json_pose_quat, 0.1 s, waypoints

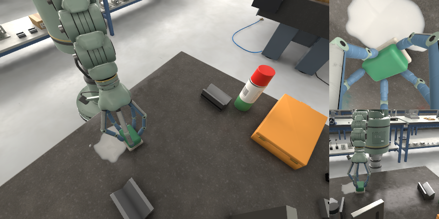R 690 -274 35, 32 -8 -94, 22 98 -1, 51, tips 0 -27 191, 41 -13 190, 20 28 191, -20 28 191, -41 -13 191. Camera 930 -425 550, -34 49 -80, 78 63 6
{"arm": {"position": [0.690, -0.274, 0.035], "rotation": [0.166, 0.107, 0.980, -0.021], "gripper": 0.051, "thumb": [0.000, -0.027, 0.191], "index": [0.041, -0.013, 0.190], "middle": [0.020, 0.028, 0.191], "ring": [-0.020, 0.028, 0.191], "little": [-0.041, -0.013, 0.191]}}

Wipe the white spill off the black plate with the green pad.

{"arm": {"position": [0.687, -0.281, 0.031], "rotation": [0.166, 0.107, 0.980, -0.020], "gripper": 0.037, "thumb": [0.000, -0.008, 0.184], "index": [0.016, -0.010, 0.186], "middle": [0.007, 0.011, 0.185], "ring": [-0.011, 0.005, 0.184], "little": [-0.012, -0.005, 0.183]}}
